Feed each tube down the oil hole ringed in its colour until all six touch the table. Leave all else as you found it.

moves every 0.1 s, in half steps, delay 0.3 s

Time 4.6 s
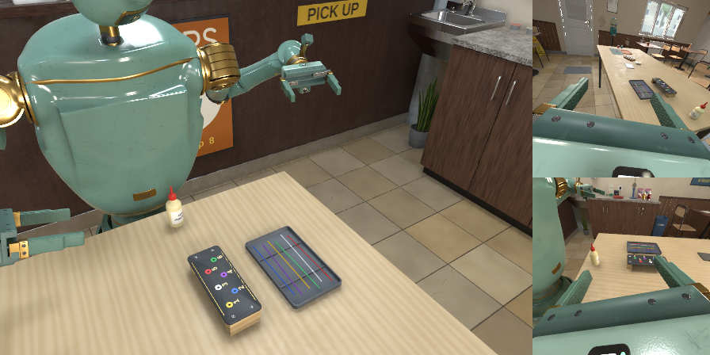C534 R423609371582526551557472423110e334635384 L532598482524513404403508477110e462627560

hold
R499492502e488484498 L499494502
R499478504e472452495 L499478504e503488503
R497460503498500499500e465426495 L497462503498500499500e506476507
R497448503e470418495 L497450503e511466511
R500448500e478424496 L499448502e516464513
R501456498e486434499 L500454500e515464512
R501462498e489442502 L501462498e509466510
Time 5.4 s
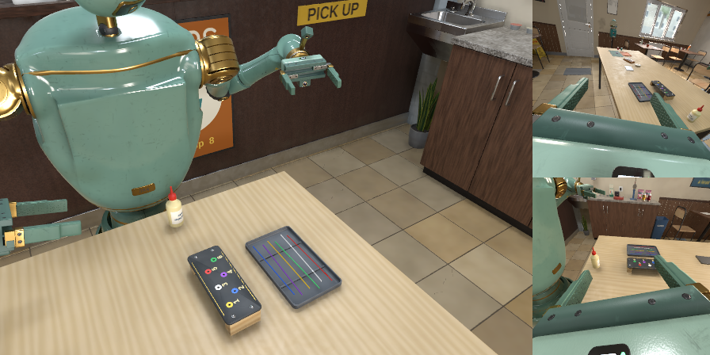C534 R423601372582526551557471423110e328622383 L531590483524512404403508477110e463622561

R500466500e490444505 L501466498e507466509
R501476498e491446507 L501476498502500501500e502470505
R501492498502500501500e492468503 L501490498
hold
R501502498
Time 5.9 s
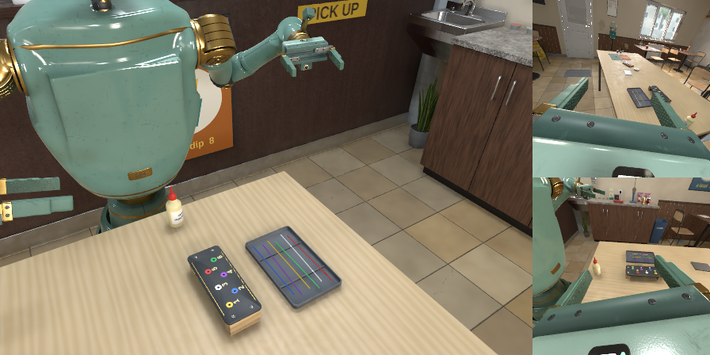C534 R423591372582526551557471423110e325605383 L531580482524512404403507477110e466613564

hold
hold
hold
L501498498498500499500
L501494492494502500500
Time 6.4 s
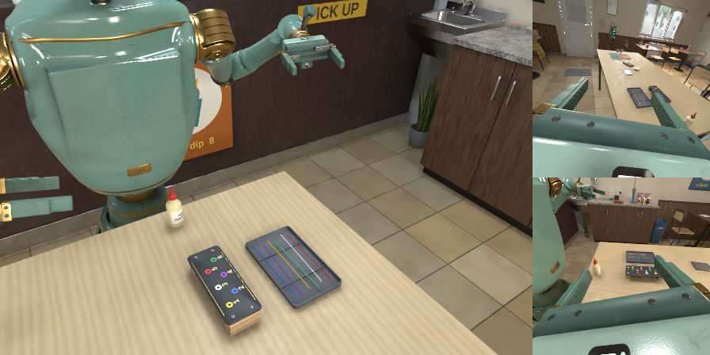C534 R423591371582526551557472423110e324604383 L531580482524513404403508477110e466613564

L501488486487504501500e509510493
L504484478480506503500e515514489
L505478472475508503500e522520483
L507472466469508503500e524526477
L508468462464508505500e528530472
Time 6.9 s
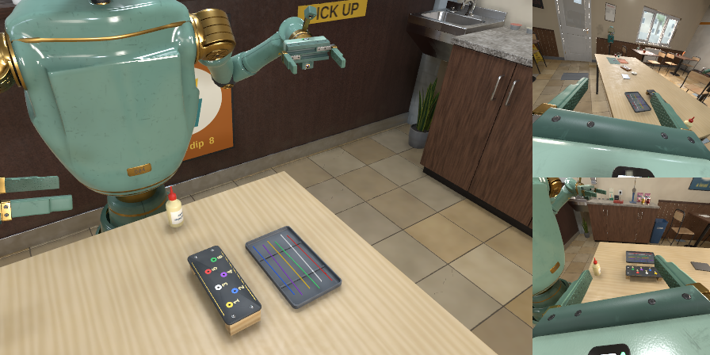C534 R423591371582526551557472423110e324604383 L532578479521504402402505479110e468615562

L510464459460510508500e533534465
L514458454455510511500e539536459
L516456453454510514500e541534454
L518458449454510519500e546534449
L522458444455512523500e550532444
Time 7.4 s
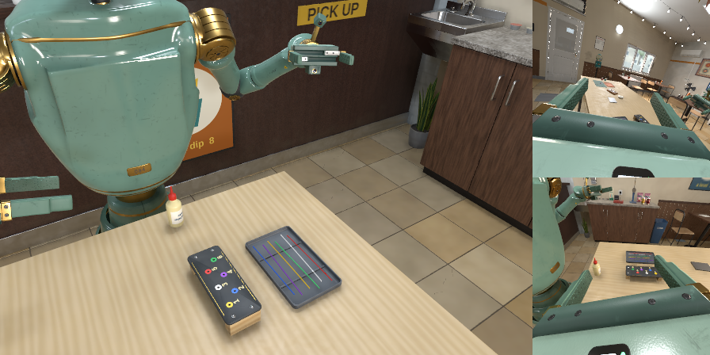C534 R423591371582526551557472423110e324604383 L535567467512468406401491491110e477623554

L525462437455512528500e554530439
L526468428460512532500e555524436
L524476417468514537500e556520432
L520484405476516540500e558512428
L512494391486516542500e560504429
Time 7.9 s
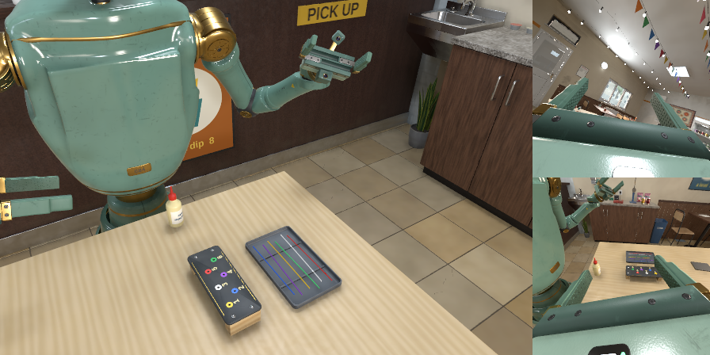C534 R424591371582526551557472423110e324604383 L540558452513438422405469509110e491631538

L503506377497518542500e562496430
L488518365507518542500e562488430
L474532357518520537500e561480431
L454548353530522533500e561472436
L436554360537522527500e559466435
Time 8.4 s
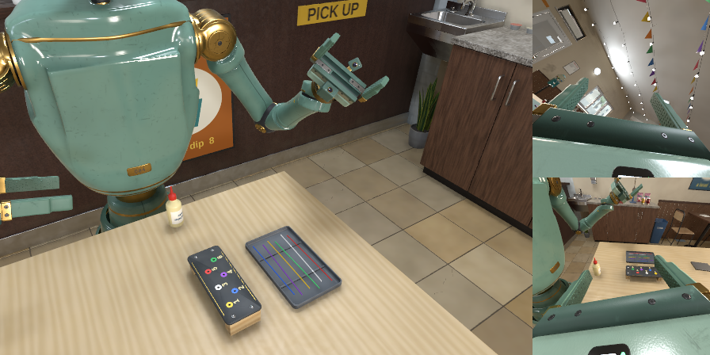C534 R424591371582526551557472423110e324604383 L542557421525437426426438527110e506632517

L418558369543524521500e558460434
L404566381548526514500e555454436
L400576399555524508500e552448437
L401586419558522499500e549442440
L407596442561520492500e547438445
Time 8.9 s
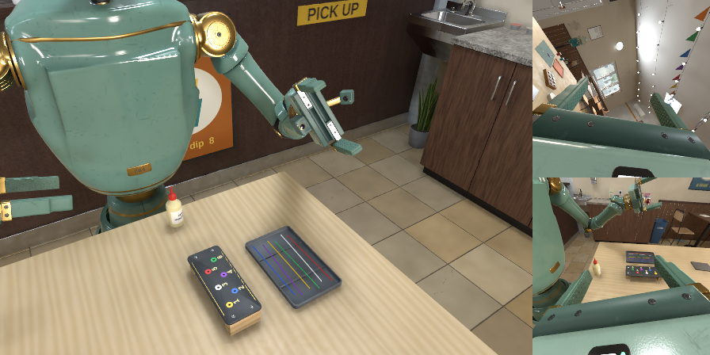C534 R424591371582526551557472423110e324604383 L524571385518471406448416516110e519624498

L419604464564518484500e543436450
L437606484564516480500e538434457
L455604504563512475500e532434461
L475598520560510472500e528436468
L492590531557508470500e525440473
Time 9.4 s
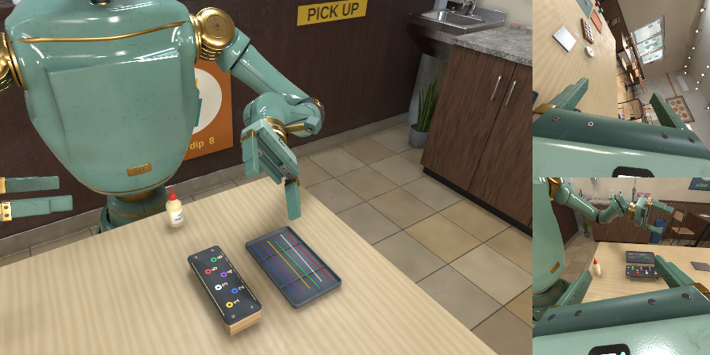C534 R424591371582526551557472423110e324604383 L501596370503524403439423479110e530610484

L510582540555506470500e522444476
L521570545550504470500e518448481
L529556546544502474500e514452486
L533544547540502475500e513456490
R499500502 L534534545535502477500e510462491
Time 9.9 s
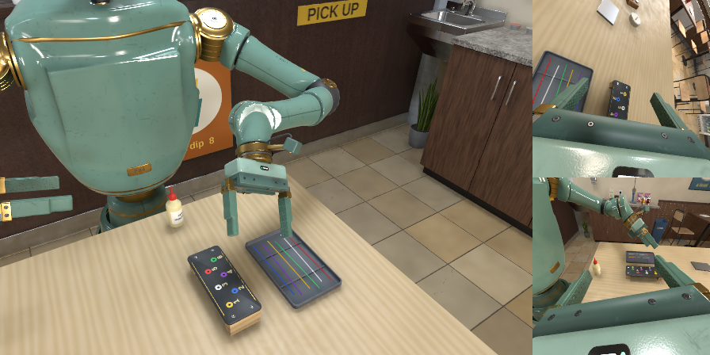C534 R424591371582526551557472423110e324604383 L500621378512566426420461453110e536595477

L530526538529500481500e507468492
L528518532523500485500e505474493
L522512526518500488500e503482497
L516508519512500492500e501488496
L508502512508498495500
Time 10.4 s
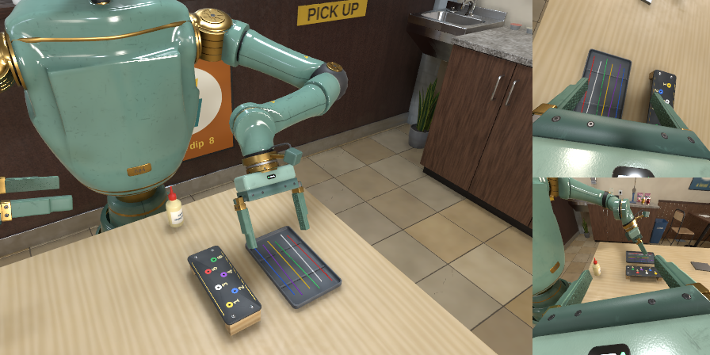C534 R423591371582526551557472423110e324604383 L509630388526581447415493447110e538586475

L502500505
L500500500500500500500
hold
hold
hold
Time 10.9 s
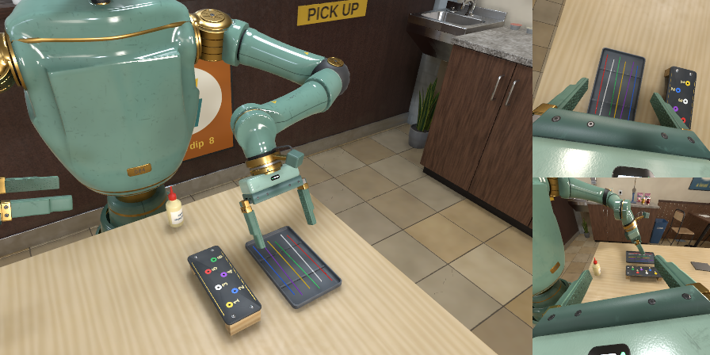C534 R423591371582526551557472423110e324604383 L511631391530583452415500447110e539584475

L500500500500500500460
L506508490500500500460
L511520478500500500460
L516536470500500500460
L518546470500500500460
L512542481500500500471
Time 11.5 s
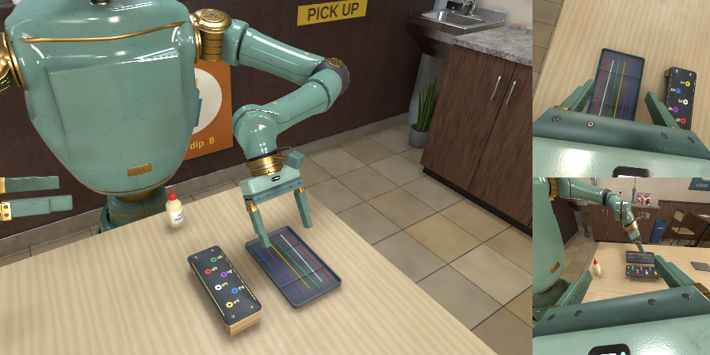C534 R423591371582526551557472423110e324604383 L512633389530583452415500447070e538585474

L505532493
L501514498
L500504500
hold
hold
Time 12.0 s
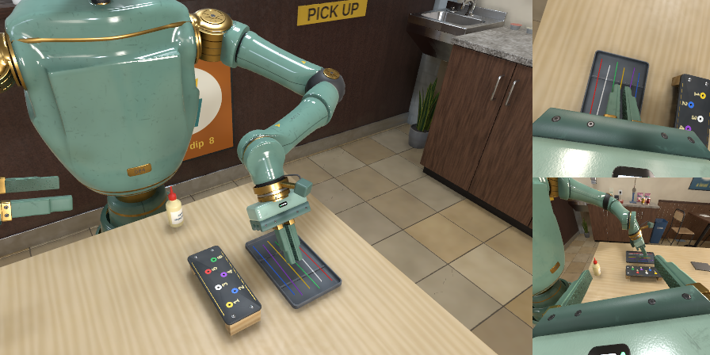C534 R423591371582526551557472423110e324604383 L515643384530583453416500447006e536590471

hold
hold
L499498502
hold
L499498502
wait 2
L498514499
L498528499
L498528499500502500500
L499518502
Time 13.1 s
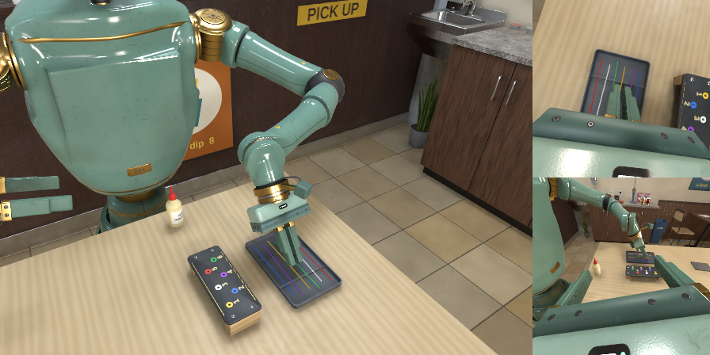C534 R423591371582526551557472423110e324604383 L515643383530583452415500447006e536590472

L499508502
L499502502
hold
L500500500500500500494
hold
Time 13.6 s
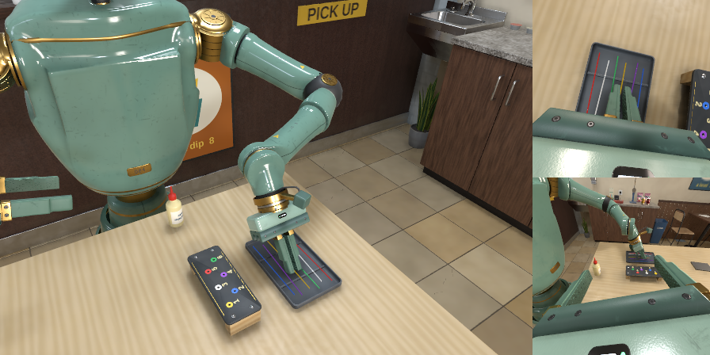C534 R423591371582526551557472423110e324604383 L514648383530583452415500447006e535592472

hold
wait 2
L500492500
L500482500
L500472500
L499470502
